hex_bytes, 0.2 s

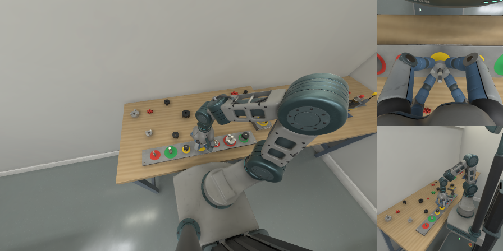R 72 636 309, 0 100 0, -84 0 55, 34, tips 0 -27 156, 27 0 156, 0 26 156, -26 0 157. Base. Head -12 56. Camera 686, 0 83 56, 100 0 0

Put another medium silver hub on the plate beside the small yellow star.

8077FA852800800800E15800800800800800800800800800800800800800800800800800
